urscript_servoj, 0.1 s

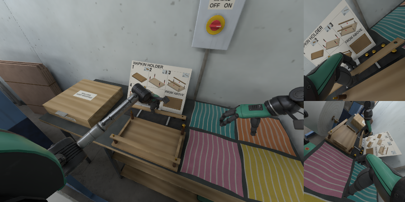R joints 48 31 -30 75 78 -89 -63, 533 -180 169, 1 0 -100, 9 100 0, 96, tips 15 -12 123, 21 106 124, 4 106 125, -13 107 122, -28 104 102. L joints 27 28 -24 97 21 -74 25, 558 210 116, 1 -1 -100, -100 1 -1, 16, tips 15 -32 124, 23 -63 125, 6 -62 125, -10 -43 56, -22 -42 51. Torso joints 336. Base. Head 22 38. Camera 99 32 602, 70 30 -65, 37 -93 -2
servoj([0.8362, 0.5494, -0.5280, 1.3160, 1.3674, -1.5550, -1.1035]) # right
rq_move(0) # right
set_thumb([0.015, -0.012, 0.123]) # right
set_index([0.021, 0.106, 0.124]) # right
set_middle([0.004, 0.106, 0.125]) # right
set_ring([-0.013, 0.107, 0.122]) # right
set_little([-0.028, 0.104, 0.102]) # right
servoj([0.4733, 0.4965, -0.4128, 1.6990, 0.3696, -1.2842, 0.4387]) # left
rq_move(214) # left
set_thumb([0.015, -0.032, 0.124]) # left
set_index([0.023, -0.063, 0.125]) # left
set_middle([0.006, -0.062, 0.125]) # left
set_ring([-0.010, -0.043, 0.056]) # left
set_little([-0.022, -0.042, 0.051]) # left
set_torso([0.336])
set_base([0.000, 0.000, 0.0000])
set_head([0.3842, 0.6627])

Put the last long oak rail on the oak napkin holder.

servoj([0.4209, 0.5062, -0.4169, 1.7817, 0.3581, -1.3116, 0.4667]) # left
rq_move(253) # left
set_thumb([0.017, -0.053, 0.116]) # left
set_index([0.022, -0.052, 0.121]) # left
set_middle([0.005, -0.052, 0.120]) # left
set_ring([-0.010, -0.042, 0.056]) # left
set_little([-0.022, -0.042, 0.050]) # left
set_base([0.000, 0.000, 0.0001])
set_head([0.3870, 0.6598])
